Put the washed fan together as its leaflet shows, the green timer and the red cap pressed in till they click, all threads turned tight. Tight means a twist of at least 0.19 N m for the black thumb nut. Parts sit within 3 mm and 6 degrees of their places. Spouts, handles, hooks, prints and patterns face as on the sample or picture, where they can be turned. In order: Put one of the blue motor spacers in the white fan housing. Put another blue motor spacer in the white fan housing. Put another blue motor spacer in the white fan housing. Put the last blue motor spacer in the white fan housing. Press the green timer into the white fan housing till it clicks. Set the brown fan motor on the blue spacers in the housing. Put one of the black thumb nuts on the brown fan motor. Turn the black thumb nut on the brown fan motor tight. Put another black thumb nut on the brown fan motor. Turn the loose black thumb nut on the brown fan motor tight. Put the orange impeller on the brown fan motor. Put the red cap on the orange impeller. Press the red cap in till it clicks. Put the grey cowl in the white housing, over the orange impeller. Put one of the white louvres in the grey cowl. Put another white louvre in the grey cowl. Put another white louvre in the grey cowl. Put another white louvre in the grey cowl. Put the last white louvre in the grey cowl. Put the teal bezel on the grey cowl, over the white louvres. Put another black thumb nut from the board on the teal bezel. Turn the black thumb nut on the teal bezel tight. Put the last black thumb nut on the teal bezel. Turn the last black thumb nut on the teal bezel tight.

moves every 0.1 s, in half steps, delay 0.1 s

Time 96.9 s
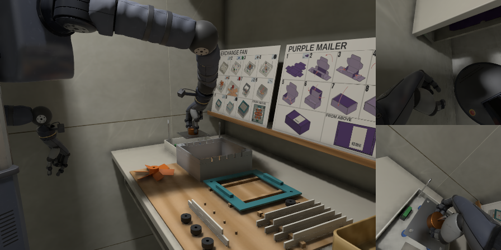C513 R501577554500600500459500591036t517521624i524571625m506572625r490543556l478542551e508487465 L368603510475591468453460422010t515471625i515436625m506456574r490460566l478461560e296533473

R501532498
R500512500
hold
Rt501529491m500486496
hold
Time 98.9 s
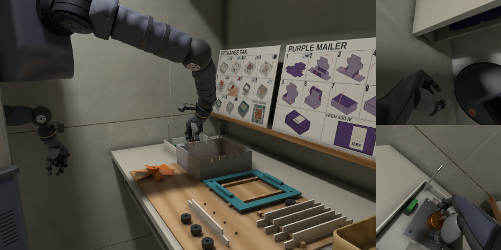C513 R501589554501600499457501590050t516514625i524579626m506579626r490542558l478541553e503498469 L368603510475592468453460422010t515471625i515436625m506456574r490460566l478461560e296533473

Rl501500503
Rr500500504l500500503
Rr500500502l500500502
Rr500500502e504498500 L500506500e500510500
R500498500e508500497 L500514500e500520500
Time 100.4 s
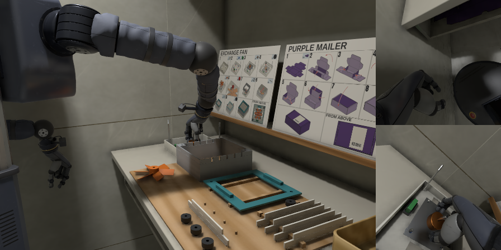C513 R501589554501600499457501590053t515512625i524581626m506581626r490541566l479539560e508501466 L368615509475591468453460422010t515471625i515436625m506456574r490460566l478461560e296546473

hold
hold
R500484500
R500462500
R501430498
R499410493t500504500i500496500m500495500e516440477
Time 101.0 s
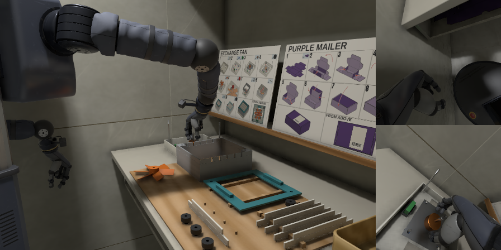C513 R501583554501600499457501590053t515512625i524581626m506581626r490541566l479539560e508499465 L368615510475591468453460422010t515471625i515436625m506456574r490460566l478461560e296546473

R499418470t500512500i500488500m500488500
R499442444498502499500t501507500i499496500m500496499r500500499l500500499
R500472411497506501500t500502500i499498500m500497500r500499500l501500500
R499492386497506501500t500504500i500497500m500496500
R498504374498506499500t500509498i500493499m500493499r500500499l500500499e500486384
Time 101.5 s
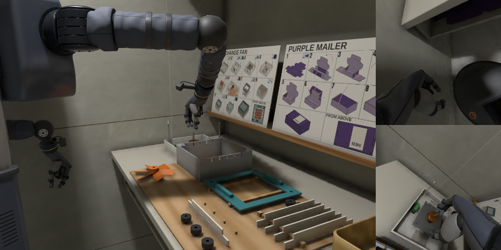C513 R501568539501600499460502591040t515520625i523575626m506575626r490540566l479539559e513486450 L368615510475591468453460422010t515471625i515436625m506456574r490460566l478461560e296546473

R499506372498506499500t500502500i500496500m500497500r499500500l500501500e490488381
R498506371497506501500t500506499i500496499m500496499e480496380
R498506374497506501500t500498500i500501500m500501500r500500501l500500501e468500377
R499506372497506501500t500499500e457502380
R499506372497506501500i500501500
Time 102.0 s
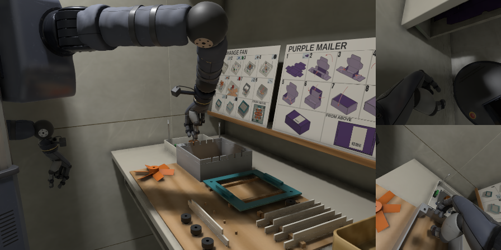C513 R501569504502600498465503594027t515526624i524569625m506568625r490540566l479539560e509484416 L368615510475591468453460422010t515471625i515436625m506456574r490460566l478461560e296546473

R499506372497506501500
R499504372496506500500
R499504372496506498500e413500401
R498506374498506499500e405504408
R498506374497506501500
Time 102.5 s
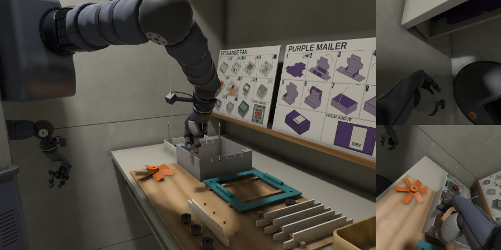C513 R500570468502600496471505596030t515524624i524569625m506570625r490540566l478539560e489484385 L368615509475591468453460422010t515471625i515436625m506456574r490460566l478461560e296546473

R499506372497506501500
R499506372497508501500
R499506372496508500500e404498454
R501506373496506500500
R499506372497506501500
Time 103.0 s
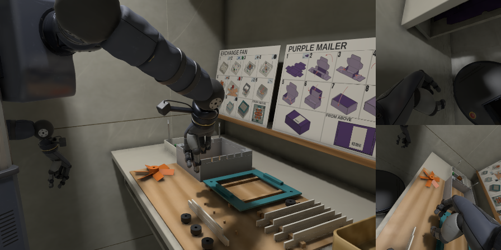C513 R500572432502600494478507597030t515524624i524569625m506570625r490540566l478539560e461483366 L368615509475592468453460422010t515471625i515436625m506456574r490460566l478461560e296546473

R499506372498506499500
R499506377498506499500e453484487
R500514397497504501500e479478496
R501526422496504500500e500484500
R503550454e517508502
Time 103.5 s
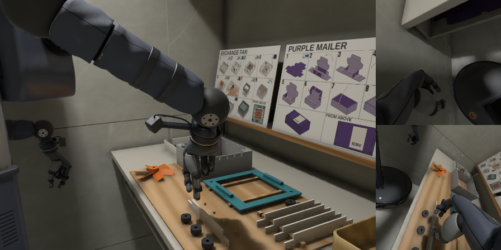C513 R500575400501600492483508598030t515524624i524569625m506570625r490540566l478539560e445481362 L368615509475592468453460422010t515471625i515436625m506456574r490460566l478461560e296546473

R501568480
R500562496
R500540500
R499518502
R499504502
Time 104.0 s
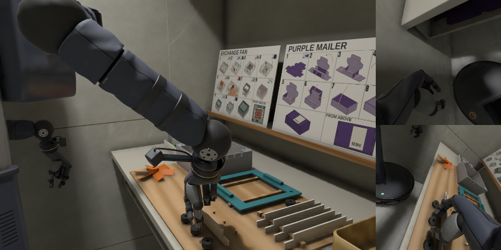C513 R500589396501600491484509598030t515524624i524569625m506570625r490540566l478539560e449487363 L368615509475592468453460422010t515471625i515436625m506456574r490460566l478461560e296546473

hold
hold
hold
R500510500
R499518502
R501520503
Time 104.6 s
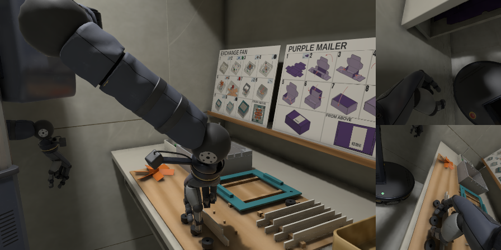C513 R500590396501600491484509598030t515524624i524569625m506570625r490540566l478539560e450488363 L368615509475592468453460422010t515471625i515436625m506456574r490460566l478461560e296546473

R500520500
R500512500
hold
hold
Rt500503500i500497500m500496500
Rt500504500
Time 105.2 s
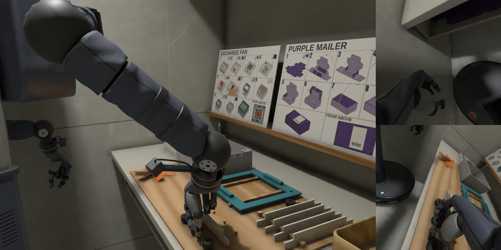C513 R500593396502600491484509598030t515524624i524569625m506570625r490540566l478539560e451491363 L368615509475592468453460422010t515471625i515436625m506456574r490460566l478461560e296546473

Rt500504500i500497500m500495500
Rt500504500i500497500m500495500
Rt500503500i500497500m500495500
Rt500503500i500497500m500495500
Rt500498500i500496500m500501500
hold
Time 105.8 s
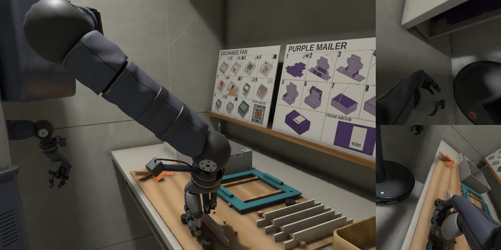C513 R500593396502600491484509598020t515528624i524564625m507563626r490540566l478539560e451491363 L368615509475592468453460422010t515471625i515436625m506456574r490460566l478461560e296546473

Rt500499500i500498500
Rt501507499i500501500m500496499r500500499l500500499
Rt501511498i499500500m500494499r500500497l501500497
Rt501508499
Ri499497499r500500497
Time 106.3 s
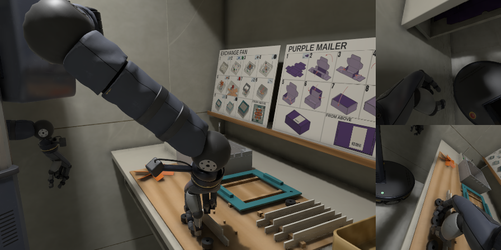C513 R500593396502600491484509598019t515529624i524563625m507563625r490540565l478539559e451491363 L368615509475592468453460422010t515471625i515436625m506456574r490460566l478461560e296546473

Rt500507499i500496499m499495498r500500497l500500497
Rt500509498r500500497
Rm499495498r500500497
Rt500511497i499495499m500494498r500500497l501501498
Rl501501498
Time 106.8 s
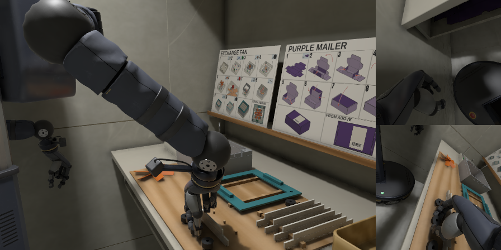C513 R500593396502600491484509598018t515529625i524563625m506562626r490540561l479539555e451491363 L368615509475592468453460422010t515471625i515436625m506456574r490460566l478461560e296546473

Rm500493498r500501497l501501498
R500498500l500501498
R500484500 L507496504504502497500
R500464500t500511497m500493497r499501499 L521488508507504495500
R499434502l500501499 L537480516512508490500
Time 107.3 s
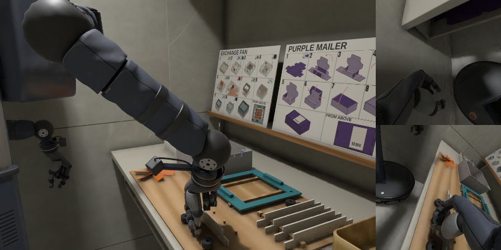C513 R500592396501600491484509598018t515529624i523562625m506562626r490541557l479541552e450490363 L369615510476592470452461421010t515471625i515436625m506456574r490460566l478461560e296546473

R500412509t501512497i499495498r499501499 L553472524516512486500
R500422536500498500500i499494498m500492497r500501499 L566466529520514483500
R503448566502496501500t501513496r500502499 L573462532522516479500
R505474597502496501500e539474511 L577460534522518478500
R508490618500496500500 L579460535522516478500e519522534
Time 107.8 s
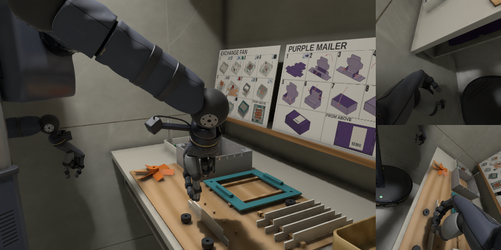C513 R500574404502600492482509598017t515529625i523562625m506562626r490542556l478542551e448478362 L384607517486598487439481423010t515471625i515436625m506456574r490460566l478461560e301550476

R505494628499494502500 L581460534521516477500e519524561
R504494630500494500500 L583462535518516478500e525526562
R503496631501494498500 L585466536515512479500e540528549
R504494630502494501500e588510547 L588468535514510480500e548528560
R505494628502496501500e588518556 L590470534513506484500e554528576
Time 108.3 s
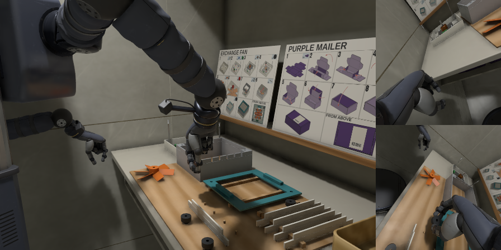C513 R501572438502600491477509597017t515529624i523562625m506562626r490543556l478542551e470474371 L408596528507600506427509432010t515471625i515436625m506456574r490460566l478461560e309558489

R505496628500496500500e587520564 L592472535512504486500e561524589
R504496630501494498500 L592474535512504486500e565516580
R504494630501494498500 L590474534512504486500e570510553
R505494628500496500500 L591472532512504486500
R506494626502496501500 L591472532512506486500
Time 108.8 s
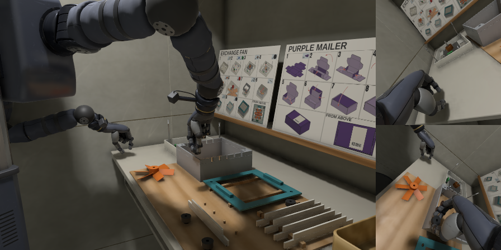C513 R503570474503600491471509595017t515529624i523562625m506562626r490543556l478542551e494480390 L434588538521596518426527438010t515471625i515436625m506456574r490460566l478461560e326563509

R505494628503494499500 L591474532510506485500
R504494630501494498500 L590474534510504485500
R504494630500496500500 L590474534509504487500
R503494627500496500500e533518617 L587476532511504487500e568488530
R503494627501494498500e523512619 L572488527508502488500e552486544
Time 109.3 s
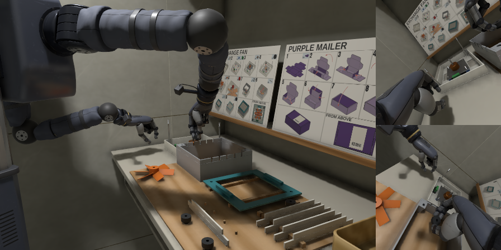C513 R504569510502600491467509594017t515529624i523562625m506562626r490543556l478542551e509488419 L460581547534591526428542445010t515471625i515436625m506456574r490460566l478461560e347563515

R505494628501494498500e513514621 L553504520504502491500e535484551
R502494629501494498500e502516622 L531524513503502495500e521486539
R502494629e493516622 L516542508t500495500i500503500e510492516
R503494627500496500500e481516622 L505542512503500499500t500494500i500504500e503498504
R503500627500494500500e471520620 L500538509i500504500e500502496
